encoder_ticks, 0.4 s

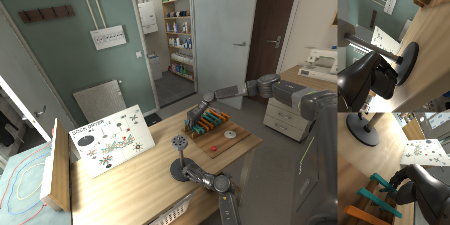R joints 77 54 -95 68 127 -41 -80, 577 -327 93, 27 -2 -96, 39 92 9, 7, tips 15 36 124, 24 57 125, 7 58 125, -10 40 60, -21 40 54. L joints 14 6 -58 94 -51 -59 45, 460 -29 20, 63 23 -74, -75 41 -52, 0, tips 21 -44 80, 17 -51 125, 6 -43 75, -10 -40 66, -22 -38 60. Torso joints 387. Base. Camera 168 351 758, 55 -62 -56, -81 -57 -15
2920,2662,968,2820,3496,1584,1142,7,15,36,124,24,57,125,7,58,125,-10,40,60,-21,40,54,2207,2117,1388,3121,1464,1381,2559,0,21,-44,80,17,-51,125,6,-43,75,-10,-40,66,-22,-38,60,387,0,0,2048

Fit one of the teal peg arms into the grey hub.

3047,2698,950,2883,3453,1510,1252,0,16,45,121,22,54,124,6,53,123,-10,41,57,-21,41,52,2205,2117,1387,3109,1468,1384,2563,0,21,-45,80,18,-48,123,6,-43,76,-10,-40,66,-22,-38,60,387,0,0,2048
